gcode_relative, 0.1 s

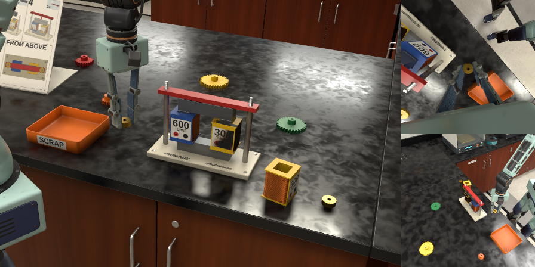R 412 127 108, 0 0 -100, -100 4 0, 27. Base. Camera -178 -747 649, 60 64 -48, 74 -67 5

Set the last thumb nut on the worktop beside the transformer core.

G91 G1 X-4.0 Y0.9 Z-19.8 A0.0 B0.0 C-8.8 S0.9
